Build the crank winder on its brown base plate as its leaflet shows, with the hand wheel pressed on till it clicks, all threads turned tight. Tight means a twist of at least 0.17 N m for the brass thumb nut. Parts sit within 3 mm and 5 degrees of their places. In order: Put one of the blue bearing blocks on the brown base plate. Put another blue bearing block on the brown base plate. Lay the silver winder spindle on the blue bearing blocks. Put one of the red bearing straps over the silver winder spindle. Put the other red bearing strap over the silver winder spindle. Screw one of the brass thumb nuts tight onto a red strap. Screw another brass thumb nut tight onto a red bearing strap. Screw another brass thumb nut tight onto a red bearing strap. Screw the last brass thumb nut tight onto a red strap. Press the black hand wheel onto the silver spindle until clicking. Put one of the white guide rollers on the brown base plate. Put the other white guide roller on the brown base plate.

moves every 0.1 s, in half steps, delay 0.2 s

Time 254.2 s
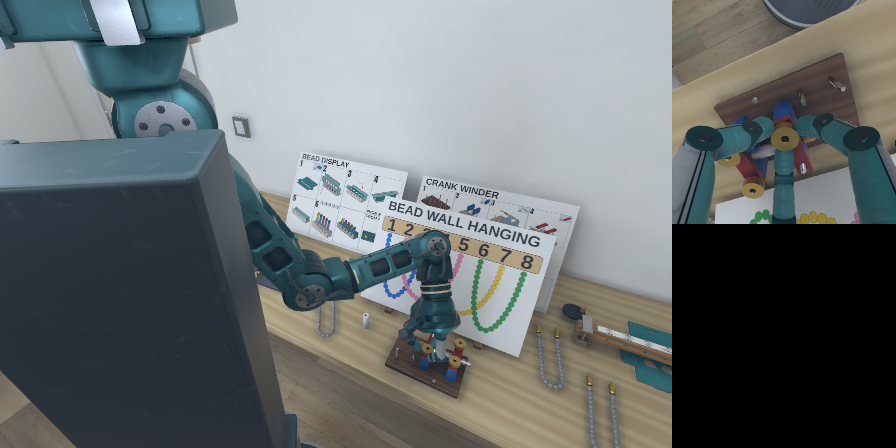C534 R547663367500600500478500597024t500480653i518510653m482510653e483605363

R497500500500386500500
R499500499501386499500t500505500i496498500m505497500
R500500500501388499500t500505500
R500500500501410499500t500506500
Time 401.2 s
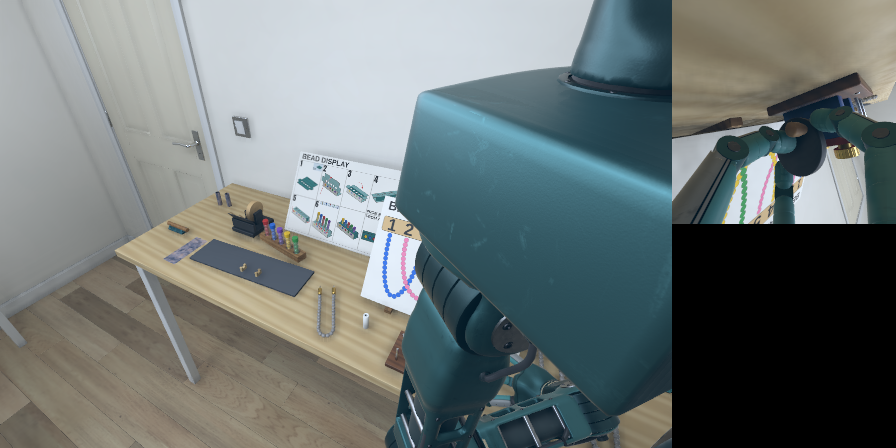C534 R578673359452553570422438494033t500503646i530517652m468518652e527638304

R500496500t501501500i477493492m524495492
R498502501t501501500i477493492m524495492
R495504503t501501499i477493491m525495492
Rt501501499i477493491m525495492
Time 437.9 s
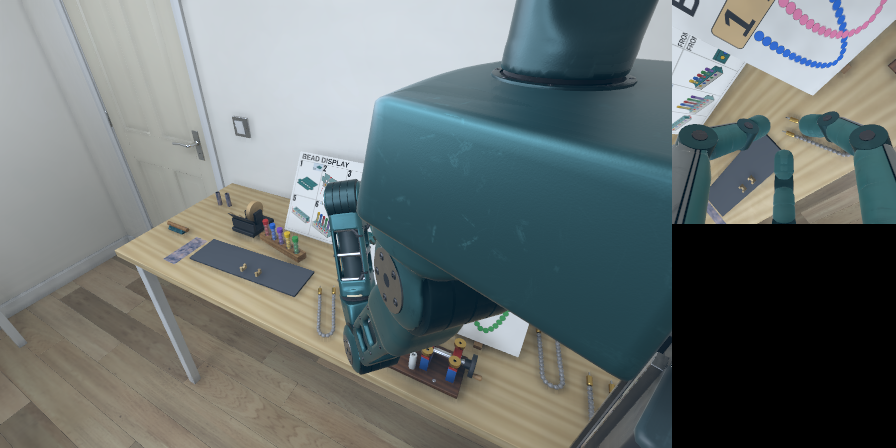C534 R513619419510591539471541413031t500477652i521512652m479512652e512629346

R509512624479498481500t500497501
R508530620483496482500
R507564593486496487500
R505592561491498490500
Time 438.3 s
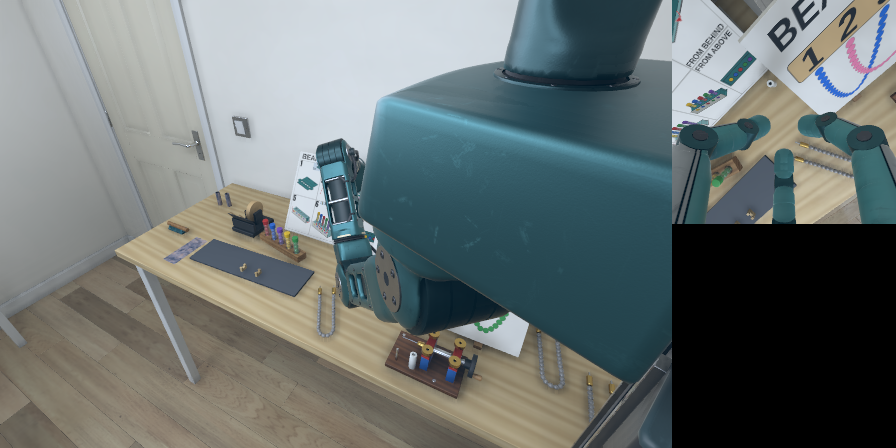C534 R516619444525595519478524406029t500477652i520512653m481511652e509612369

R504604530497498495500
R499598511500498498500
R500588502
R502574500502500500500
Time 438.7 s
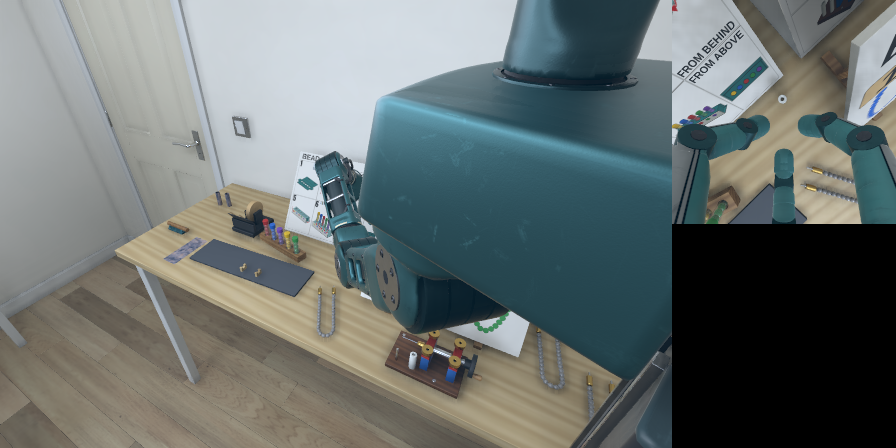C534 R518637459532594510481517403030t500477652i520512653m480511652e509606375

R507554502
R507540502
R506522500
R502510500
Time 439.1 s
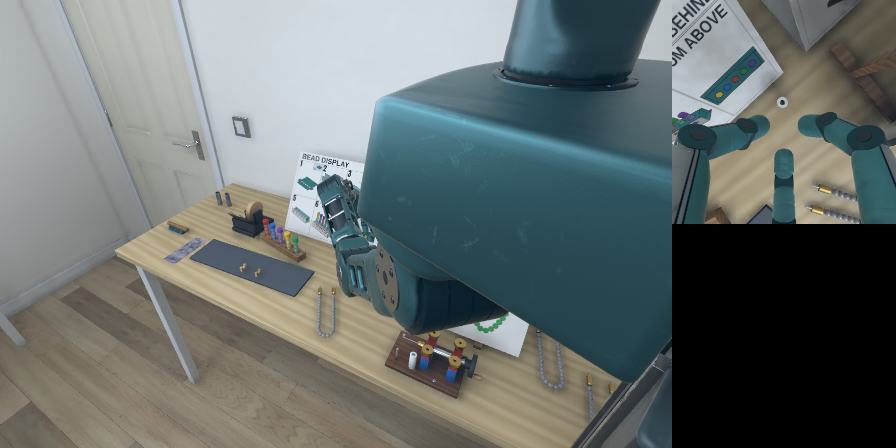C534 R518650459533594510481517403030t500477652i520512653m480511652e510609372

hold
hold
R504514501
R509532504
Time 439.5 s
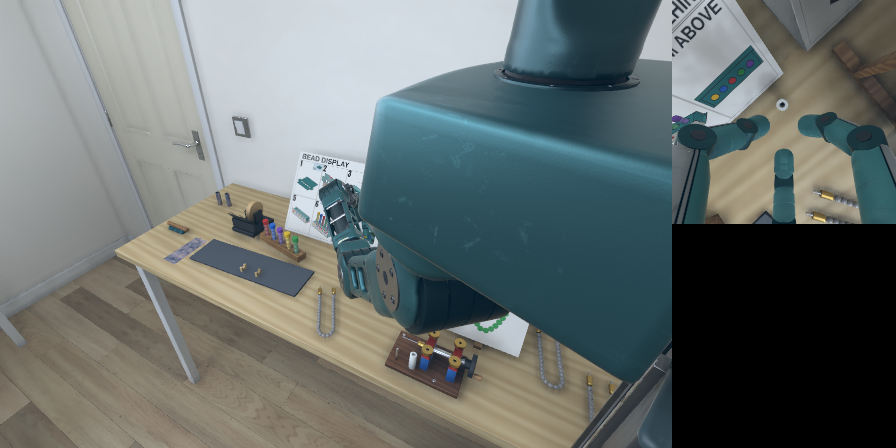C534 R519653459533594510481517403030t500477652i520512653m480511652e510609372

R512544505
R512544507
R514546507
R514546505
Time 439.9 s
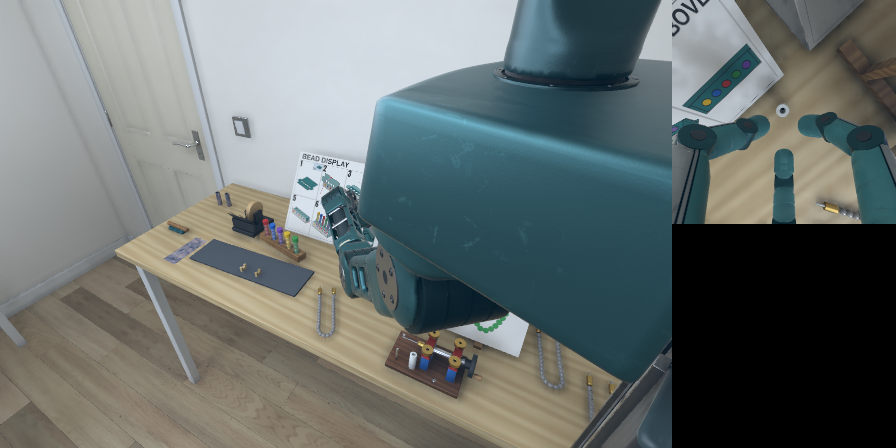C534 R521660460533594510481517403030t500477652i520512653m480511652e511609372

R513544503
R513538503
R509528504
R507520502
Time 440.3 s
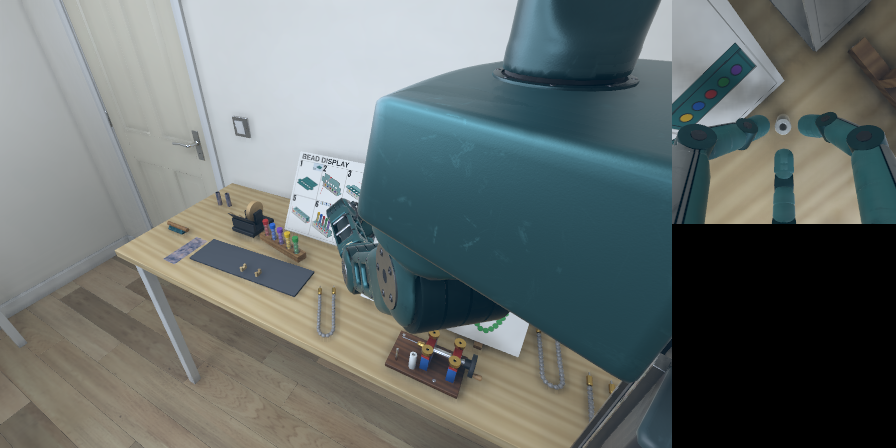C534 R524669461533594510481517403030t500477652i520512653m480511652e512608373

hold
hold
R500500500
Rt500502500i497498500m502499500
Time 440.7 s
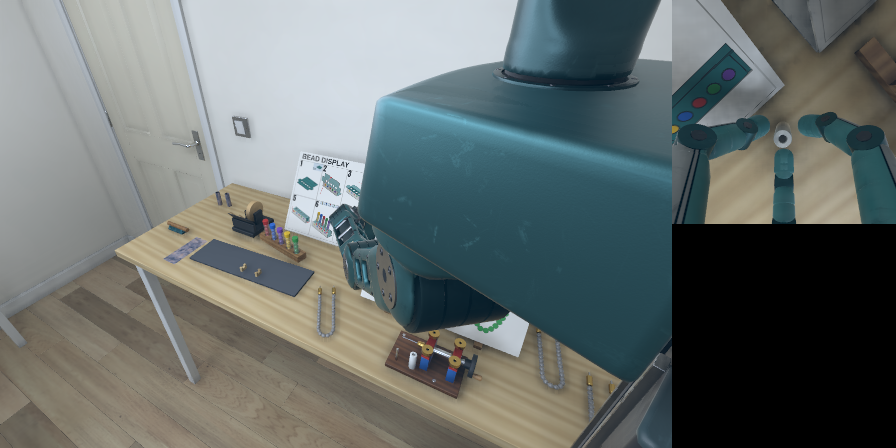C534 R525672461533594510481517403030t500477652i520512653m480511652e513607374

Rt500504500i495497500m503498500
Rt500504500m504498500
Rt500504500i495497499m504498500
Rt500504500i495497499m504498500
Rt500504500i495497500m504498500
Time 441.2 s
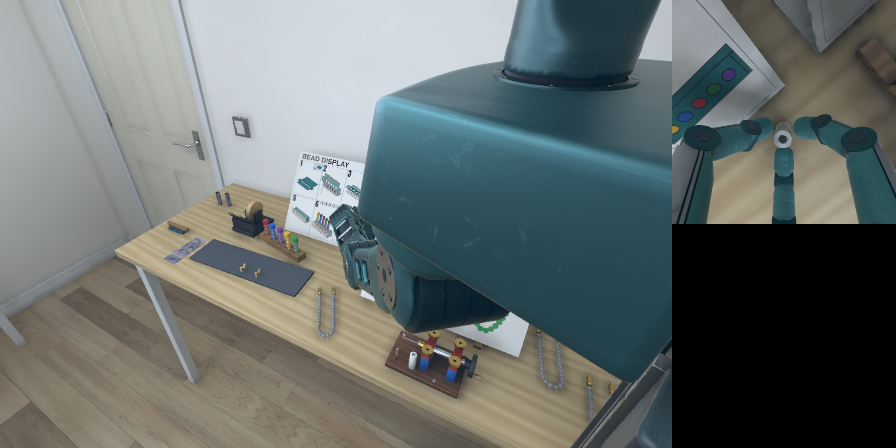C534 R525672461533594511481517403023t500480652i516509653m483510652e513607375

Rt500504500m504498500
Rt500502500i501500500m504498500
Rt500502499i496498498m503498498
Rt500505497i492495495m507496496
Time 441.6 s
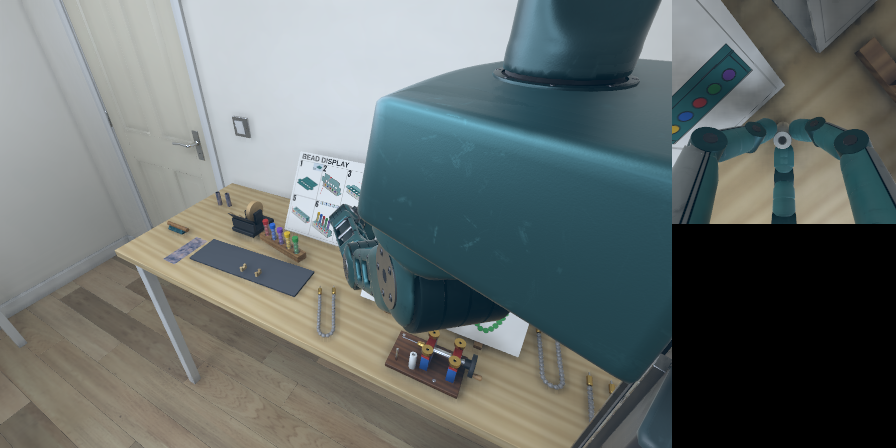C534 R525672461533594511481517403014t500484653i512507653m486508653e513607374

Rt500504498i493496497m505497497
Ri495497497
hold
hold
